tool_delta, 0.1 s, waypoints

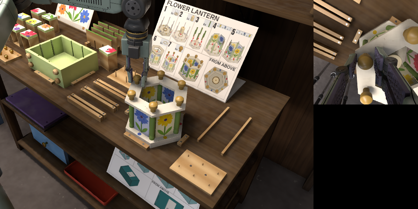R -40 538 775, 1 100 0, 99 -1 -17, 32. Camera 701, 3 64 77, 100 -4 0

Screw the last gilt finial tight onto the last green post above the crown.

R500499500500500464468
